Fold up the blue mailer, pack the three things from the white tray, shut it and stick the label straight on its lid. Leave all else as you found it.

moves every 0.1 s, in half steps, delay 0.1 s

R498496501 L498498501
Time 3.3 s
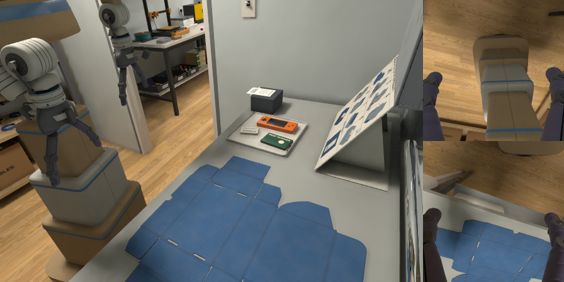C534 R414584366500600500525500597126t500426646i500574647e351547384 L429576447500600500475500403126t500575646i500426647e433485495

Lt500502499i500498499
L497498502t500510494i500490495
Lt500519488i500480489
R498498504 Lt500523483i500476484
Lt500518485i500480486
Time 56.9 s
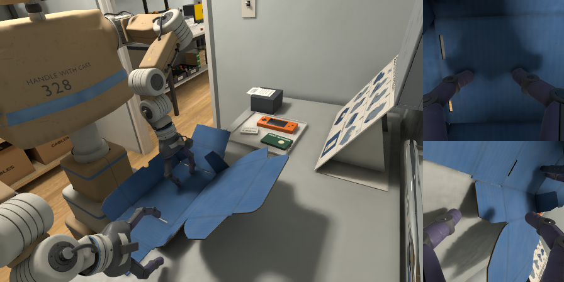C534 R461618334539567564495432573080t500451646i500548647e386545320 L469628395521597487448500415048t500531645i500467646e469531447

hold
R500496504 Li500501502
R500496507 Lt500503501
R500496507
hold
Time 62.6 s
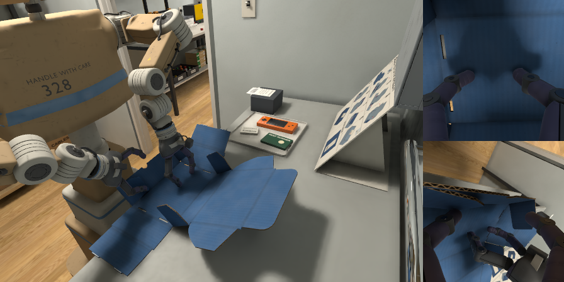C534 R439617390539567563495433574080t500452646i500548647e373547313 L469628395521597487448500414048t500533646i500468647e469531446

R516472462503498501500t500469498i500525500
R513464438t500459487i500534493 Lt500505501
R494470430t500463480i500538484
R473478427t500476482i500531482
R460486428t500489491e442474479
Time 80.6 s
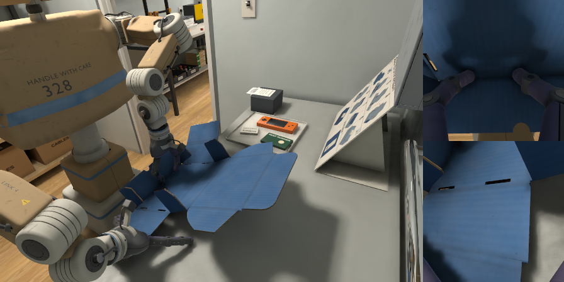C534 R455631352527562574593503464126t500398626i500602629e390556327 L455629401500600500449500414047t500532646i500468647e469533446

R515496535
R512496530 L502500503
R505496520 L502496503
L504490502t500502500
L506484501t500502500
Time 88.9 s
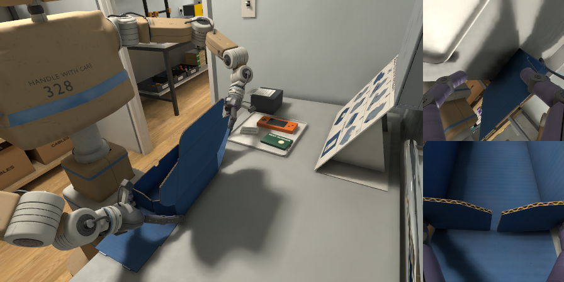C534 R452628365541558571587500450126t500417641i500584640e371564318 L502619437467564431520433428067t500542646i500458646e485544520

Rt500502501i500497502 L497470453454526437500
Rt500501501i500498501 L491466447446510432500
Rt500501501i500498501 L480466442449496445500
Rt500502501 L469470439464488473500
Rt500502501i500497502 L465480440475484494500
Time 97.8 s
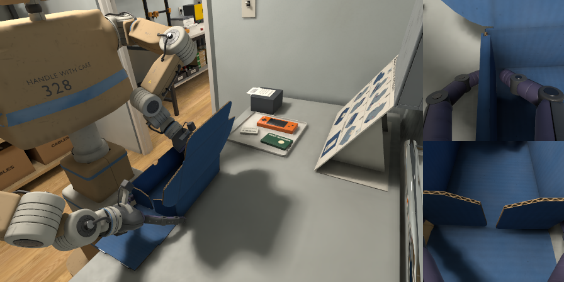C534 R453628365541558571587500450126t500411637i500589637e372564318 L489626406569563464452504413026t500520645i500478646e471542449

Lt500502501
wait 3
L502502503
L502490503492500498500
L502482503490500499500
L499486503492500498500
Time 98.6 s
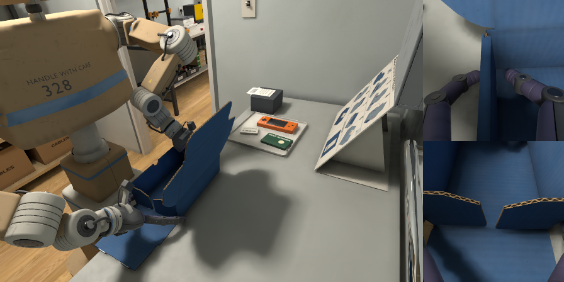C534 R453628365541558571587500450126t500411637i500589637e372564318 L490625406569562463452502412028t500522646i500478646e472541450

hold
hold
hold
hold
R499498503
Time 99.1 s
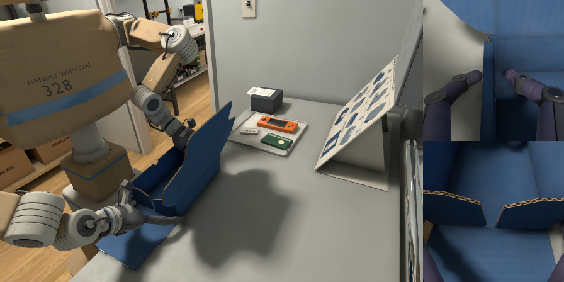C534 R453628365541558571587500450126t500411637i500589637e372564318 L490624406570561462452500412028t500522646i500478646e472542450

L499498506
L500498507
L500498507
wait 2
L496492505501500502500t500502500i500499500
Rt500496497i500504497 L489466509507504515500t500510500i500491500
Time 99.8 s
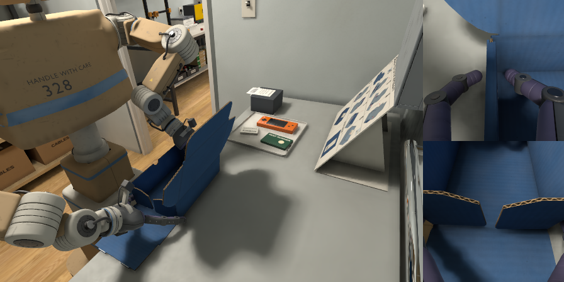C534 R453628365541558571587500450126t500411637i500589637e372564318 L490624407569561462452500412028t500523646i500478646e472541450

R500498504 L480436513511508529500
Rt500496497 L472416515516506537500e537390559
R499498506 L462414512521504541500t500502500e518386552
R498498504 L451438486524502542500e495410522
R498498501 L441468459525500544500i500499500e483454492
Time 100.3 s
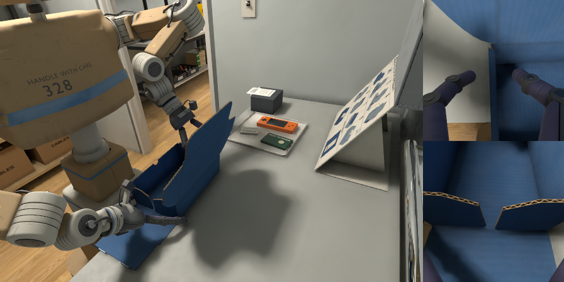C534 R453629365541558571587500450126t500406633i500593635e372564319 L483608409549581469449498414046t500532646i500469647e477517461

R493498493498500501500 L444506448524500539500e475498464
R485494483497500502500 L456536452521498534500
R478492476495500503500 L470564467516498523500e483558457
R474488469493500504500 L482578483511500514500e488572465
R470486467493500504500 L492572495506500506500
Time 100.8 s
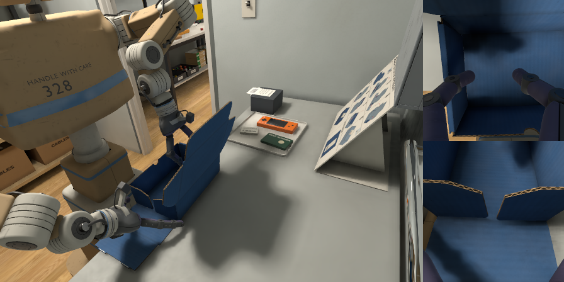C534 R450628361540560569587500450126t500406633i500593635e369562316 L472617398524596486450500413047t500532646i500469647e472525450

R463484464495500503500 L499556503502500503500
R457482458495500503500 L500538504
R456480459 L500524504
R471486473497500502500 L496512505
L492506510
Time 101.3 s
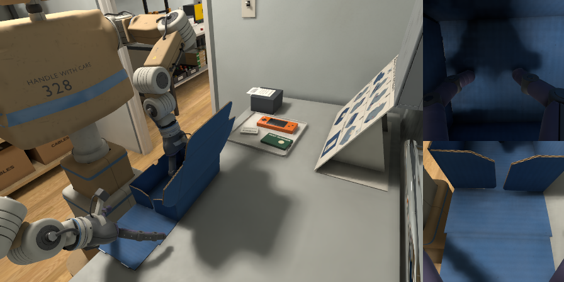C534 R440624350539564566586500450126t500406633i500593635e360557311 L471628398521597488450500413047t500532646i500469646e471531449

L490506511
L489506512
R498496504 L489508509
L493510507501500502500
Li500500501
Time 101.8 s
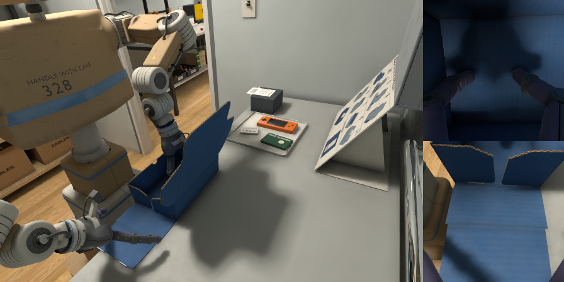C534 R439624350538565566587500450126t500406633i500593635e361557311 L470628399522597487450500413046t500531646i500469646e472532449

Lt500501501
hold
Li500500502
R498492501498496497500t500507506i500495503 L495510508
R489472497485480479500t500513509i500489507e488476489
R477452498470462460500t500514509e467458481 Lt500501501
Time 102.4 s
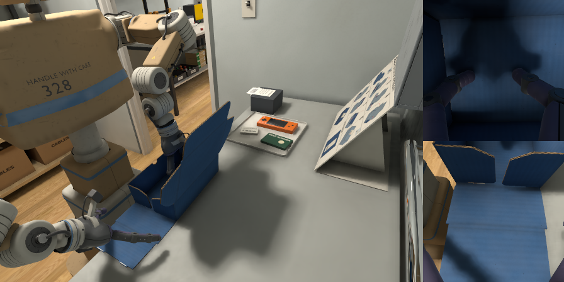C534 R438621349539566565590488459126t500415640i500587639e360555310 L470628399522597488450500413046t500532646i500469646e472531449

R466442502463452448500t500514508i500488508
R462446507465450447500t500510505i500489507 Lt500501501
R461452513465450447500t500508502i500489505 Li500499501
R463458516465452447500t500506501i500487503
R465466515465452447500t500504500i500489501
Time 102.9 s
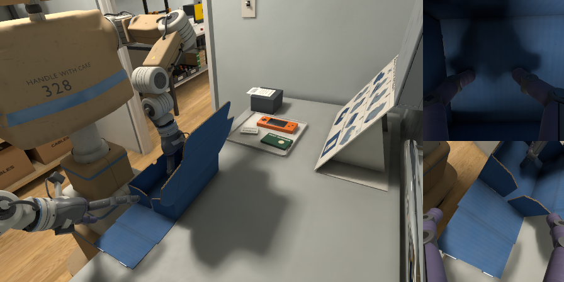C534 R429610350543567561582443505126t500429646i500572646e345546306 L470628399522597487450500413046t500532646i500469647e472531449

R468472513462452446500t500503500i500488500
R468482513462452446500t500505500i500489500 Lt500502500i500498501
R467490511459450445500t500509500i500489500
R466500509455446443500t500510500i500488500
R466510507452444442500t500509500i500488500
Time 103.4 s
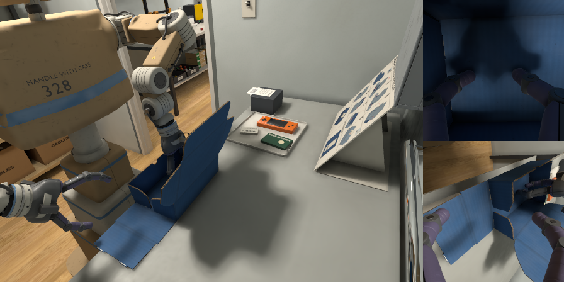C534 R421607353550566557533425558097t500440646i500554647e333544307 L470628399522597488450500413046t500532646i500469646e472532449

R469518503457452449500t500507500i500488500
R474524493465464458500t500507500i500495500
R471542476478480464500t500507500i500495500
R467558462492492472500t500508500 Li500497502
R477564470500498481500t500509500
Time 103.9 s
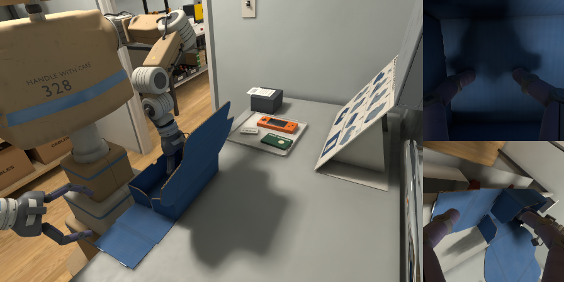C534 R414616348558561554488440579075t500452646i500543647e323545309 L470628399522597488450500413046t500532646i500469646e472532449

R492562486504500491500t500504500i500489499
R508544509503500498500i500499500e527522498
R518526524502500499500t500502500
R523510530503498498500i500505500
R521500530 Li500496502
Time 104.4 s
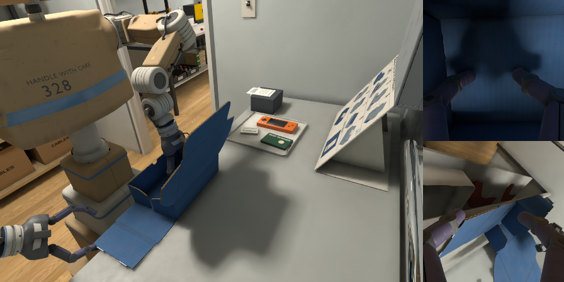C534 R416627350560556557484438577066t500457646i500540647e328551309 L470628399522597488450500413046t500532646i500470647e472532449

R517476520502500503500
R514452508498498508500t500501499
R520434502490486511500 Li500496501
R529426501484472508500 Li500495501
R539432499475460497500
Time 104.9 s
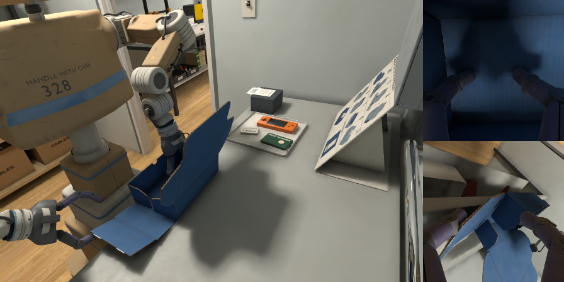C534 R421615352551562560480441578067t500458646i500542646e334547307 L470628399522597488450500413046t500532646i500469646e472532449

R541446498466450483500
R535460499460440473500e568470496
R527472502459436464500e562468497
R520482502460436462500 Lt500502501
R517488501460436459500t500500501
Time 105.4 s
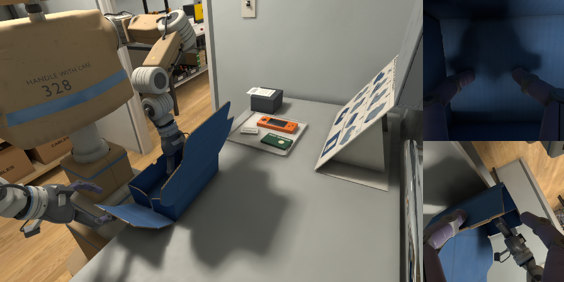C534 R428607351537571559432478570067t500458645i500542646e348539306 L470628399522597488450500413046t500532646i500469646e472531449

R513494499464436457500 Li500495502
R516496495467438455500
R518502491470438448500t500499500
R523506488470434441500
R528510488472436435500t500498500
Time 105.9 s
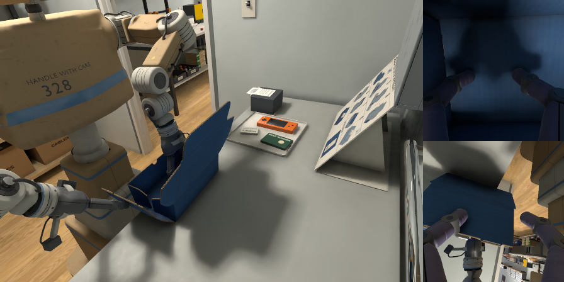C534 R433607349536573559407530520066t500459646i500542646e354537306 L470628399522597488450500413046t500531646i500469646e472531449

R532512487474440431500
R533510489479452435500
R536506487483462438500t500498500 Lt500503501
R544504484480476434500
R554504481476486428500t500498500
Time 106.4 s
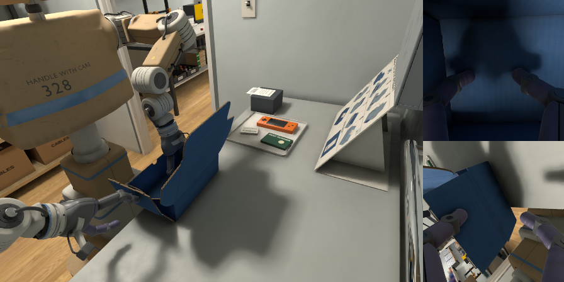C534 R443610345551559563441577475067t500458646i500542646e355543307 L470628399522597488450500413046t500531646i500469646e472531449

R551500487472496428500t500498500e485536502
R546496502473504434500
R538494531488514454500
R531496549505520474500
R527498554509522485500
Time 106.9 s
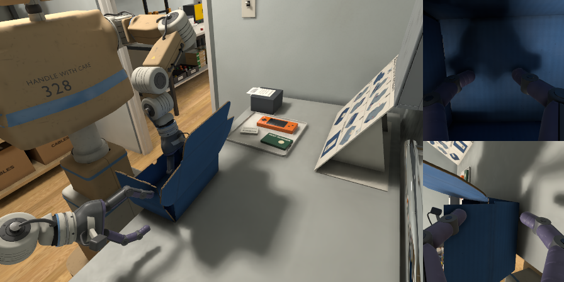C534 R455609347576538552480591463068t500457646i500542646e352552308 L470628399522597488450500413046t500532646i500469647e472532449

R520500544505522490500
R509498525503514493500 Li500494502
R502498511 Lt500503501
hold
Lt500504501
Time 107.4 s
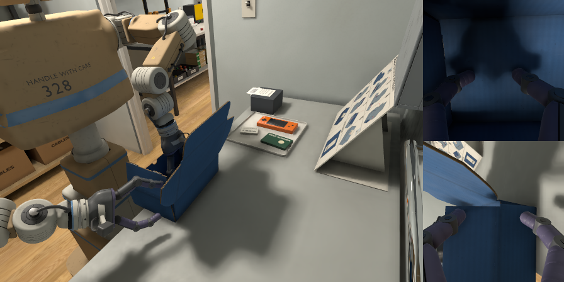C534 R458610353583532545481593468069t500456646i500542646e353557310 L470628399522597488450500413046t500531646i500469647e472532449

R501498506499502498500t500501500
R506500517497506499500
R513500529494510499500
R516504533482512504500t500501500
R511506526471512511500t500501500 Lt500504500
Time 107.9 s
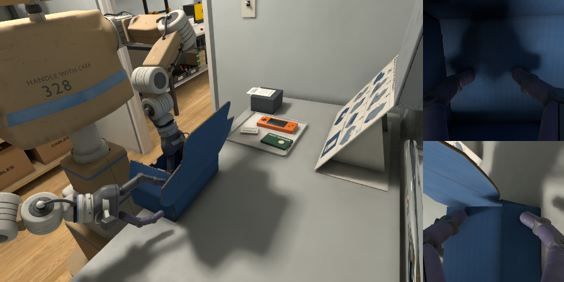C534 R461611357586537536478590462067t500458646i500542646e355559311 L470628399522597488450500413046t500531646i500469647e472532449

R506502517478508509500
hold
Li500493502
hold
R500500504498500501500t500505500i500495500
